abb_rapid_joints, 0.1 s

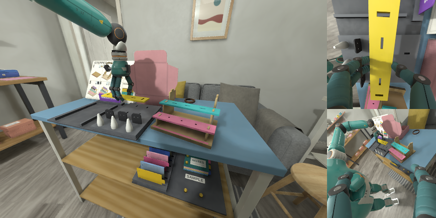R joints 71 62 -13 111 125 -82 97, 382 -94 412, -8 83 -55, 88 -20 -43, 126, tips 0 -75 146, 12 74 147, -12 74 147. L joints 99 104 -109 97 -75 66 33, 381 537 109, -1 1 -100, 91 42 -1, 44, tips 0 29 145, 12 -32 146, -12 -31 146. Torso joints 467. Base. Head 46 23. Camera 172 66 251, 64 66 -40, 72 -70 0
T_ROB_R: MoveAbsJ [70.6,61.6,-13.1,111.0,124.7,-82.0,96.7], vmax, fine, tool0;
T_ROB_R: g_MoveTo 126.1;
T_ROB_R: Set_thumb [0.0,-74.9,145.6];
T_ROB_R: Set_index [11.5,73.6,146.7];
T_ROB_R: Set_middle [-11.5,73.6,146.7];
T_ROB_L: MoveAbsJ [99.2,104.1,-109.1,97.4,-75.5,65.9,32.7], vmax, fine, tool0;
T_ROB_L: g_MoveTo 43.7;
T_ROB_L: Set_thumb [0.0,29.4,144.9];
T_ROB_L: Set_index [11.5,-31.5,146.4];
T_ROB_L: Set_middle [-11.5,-31.5,146.4];
Set_torso [466.7];
Set_base [0.0,0.0,0.0];
Set_head [45.9,23.4];

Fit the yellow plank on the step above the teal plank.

T_ROB_L: MoveAbsJ [100.9,98.8,-106.1,97.4,-74.9,68.8,37.0], vmax, fine, tool0;
T_ROB_L: g_MoveTo 28.9;
T_ROB_L: Set_thumb [0.0,10.3,138.9];
T_ROB_L: Set_index [11.5,-15.5,142.4];
T_ROB_L: Set_middle [-11.5,-15.5,142.4];
